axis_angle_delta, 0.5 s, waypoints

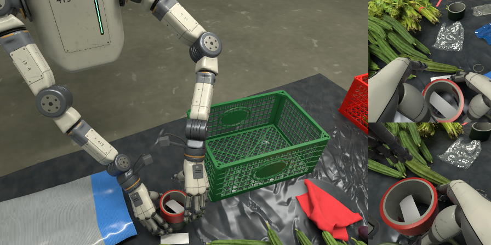R 459 77 40, 14 64 -76, 94 -34 -11, 96, tips 15 -12 123, 21 105 124, 4 106 125, -13 107 122, -28 104 102. L 482 115 126, -14 -33 -93, -99 11 11, 96, tips 15 21 118, 21 -113 121, 4 -115 121, -12 -116 116, -28 -111 98. Camera 906 -86 876, -66 33 -68, 44 90 1

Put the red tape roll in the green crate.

right position: 0.0 0.0 0.0; gripper: 7.0; thumb: 0.0 1.4 0.2; index: 0.0 -1.0 0.2; middle: 0.0 -0.8 0.0; ring: 0.0 -1.3 0.0; little: 0.0 -0.9 0.5
left position: 0.0 0.0 0.0; thumb: 0.0 0.1 0.0; index: 0.0 -0.4 -0.3; middle: 0.0 0.0 0.0; little: 0.0 -0.2 -0.1
